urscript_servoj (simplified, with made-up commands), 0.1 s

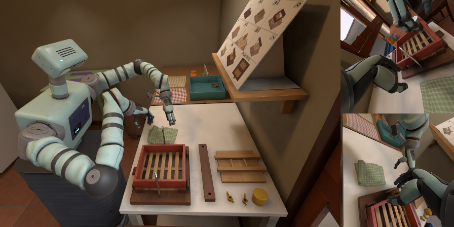R joints 85 47 -41 130 103 -113 92, 445 -32 975, 2 2 -100, 81 59 3, 35, tips 12 16 105, 18 63 105, 4 64 106. L joints 99 59 -74 101 114 -57 10, 555 49 929, 4 -4 -100, -39 92 -6, 35, tips 12 -16 104, 18 -63 105, 3 -63 105. Torso joints 149. Base. Camera 633 -679 1455, -8 83 -55, 100 4 -8
right: servoj([1.4822, 0.8288, -0.7193, 2.2652, 1.7895, -1.9806, 1.6125])
right: rq_move(144)
right: set_thumb([0.012, 0.016, 0.105])
right: set_index([0.018, 0.063, 0.105])
right: set_middle([0.004, 0.064, 0.106])
left: servoj([1.7365, 1.0368, -1.2831, 1.7635, 1.9900, -0.9931, 0.1755])
left: rq_move(146)
left: set_thumb([0.012, -0.016, 0.104])
left: set_index([0.018, -0.063, 0.105])
left: set_middle([0.003, -0.063, 0.105])
set_torso([0.149])
set_base([0.000, 0.000, 0.0000])

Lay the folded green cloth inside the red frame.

right: servoj([1.5234, 0.6825, -0.8776, 2.2136, 1.6588, -2.0288, 1.7973])
right: set_thumb([0.013, 0.016, 0.105])
right: set_index([0.018, 0.063, 0.106])
left: servoj([1.6505, 0.9653, -1.2900, 1.6772, 2.0342, -1.0182, -0.0171])
left: rq_move(145)
left: set_thumb([0.013, -0.016, 0.104])
set_torso([0.150])
